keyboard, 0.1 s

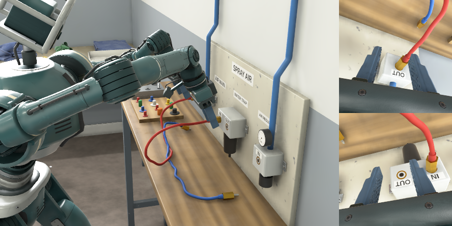R 121 469 1122, 38 92 8, -21 0 98, 45. L 45 464 1361, 40 90 17, -40 1 92, 45. Base. Camera 1528, 0 37 93, 100 1 0

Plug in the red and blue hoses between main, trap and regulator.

R> a1 f11 s19 L> a8 f3 s11 q3
